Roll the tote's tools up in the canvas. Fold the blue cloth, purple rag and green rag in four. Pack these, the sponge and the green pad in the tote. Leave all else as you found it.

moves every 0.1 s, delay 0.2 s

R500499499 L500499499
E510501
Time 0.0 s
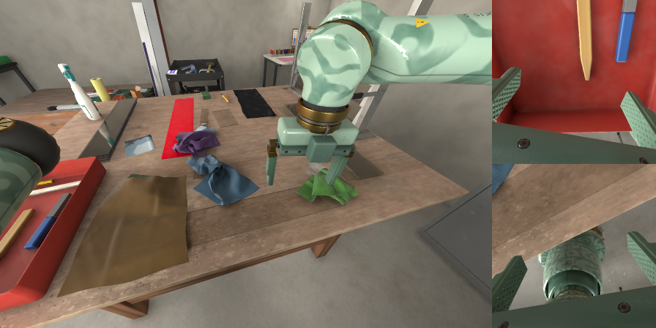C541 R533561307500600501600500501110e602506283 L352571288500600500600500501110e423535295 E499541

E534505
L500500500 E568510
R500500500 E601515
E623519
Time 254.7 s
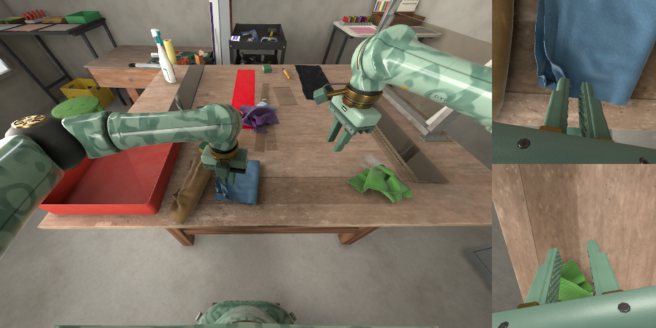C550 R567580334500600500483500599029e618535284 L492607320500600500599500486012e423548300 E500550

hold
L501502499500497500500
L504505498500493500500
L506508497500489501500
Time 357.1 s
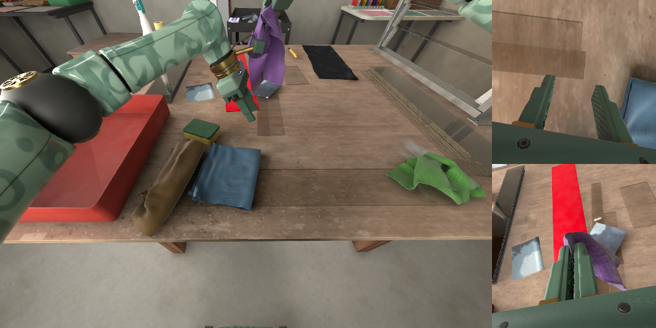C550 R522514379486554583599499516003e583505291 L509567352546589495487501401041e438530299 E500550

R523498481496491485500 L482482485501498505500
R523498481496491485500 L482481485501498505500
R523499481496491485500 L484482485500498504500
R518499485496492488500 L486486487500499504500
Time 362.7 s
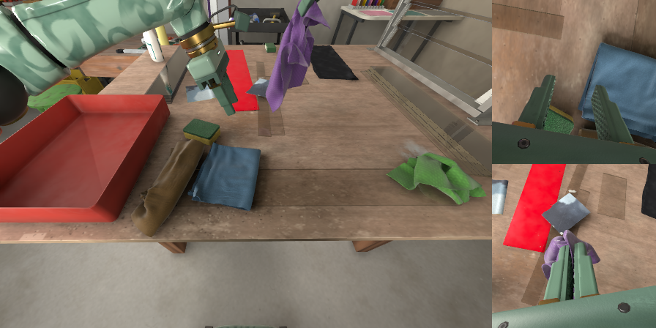C550 R537513367490566574587470538003e596502285 L497556342537593499492502400041e425521295 E500550

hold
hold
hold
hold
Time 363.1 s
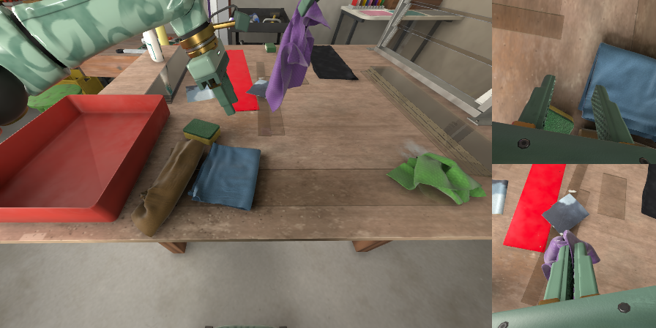C550 R537513367490566574587470538003e596502285 L497556342537593499492502400041e425521295 E500550

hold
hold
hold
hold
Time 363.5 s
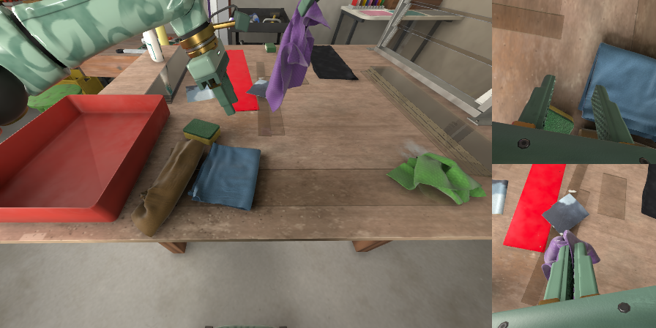C550 R537513367490566574587470538003e596502285 L497556342537593499492502400041e425521295 E500550

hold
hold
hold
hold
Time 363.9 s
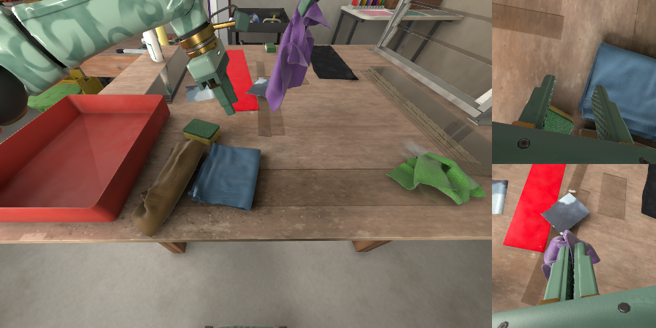C550 R537513367490566574587470538003e596502285 L497556342537593499492502400041e425521295 E500550

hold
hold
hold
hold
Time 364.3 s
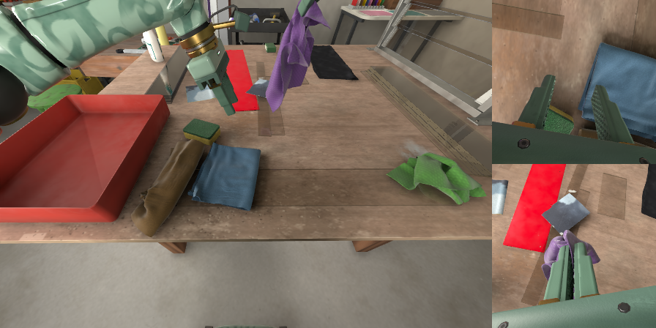C550 R537513367490566574587470538003e596502285 L497556342537593499492502400041e425521295 E500550

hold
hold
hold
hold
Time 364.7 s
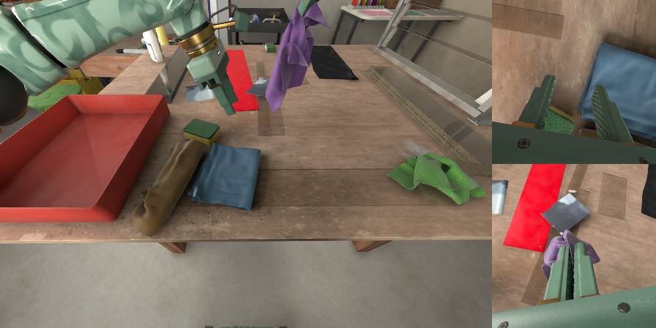C550 R537513367490566574587470538003e596502285 L497556342537593499492502400041e425521295 E500550

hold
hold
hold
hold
